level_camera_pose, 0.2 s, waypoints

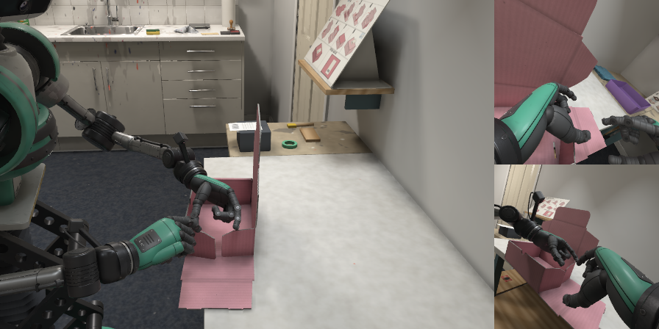R -126 517 703, 36 70 62, 69 -64 32, 46, tips 15 5 125, 15 89 125, 6 43 74, -10 41 66, -22 39 59. L -62 513 769, -1 42 -91, -100 0 1, 48, tips 15 -4 125, 15 -90 125, 6 -43 74, -10 -41 66, -21 -39 60. Base. Camera 1415, 0 43 90, 100 -1 0
R468629426536570562569436532046t500500500i500500500m500500500r500500500l500500500 L484628442499542409400500501048t500500500i500500500m500500500r500500500l500500500 B500500500

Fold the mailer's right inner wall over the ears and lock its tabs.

R463636423543567561562429534039t500507500i500492500m500500499r500500499l501500499 L484632442500542409400500500048r500500499l500501499
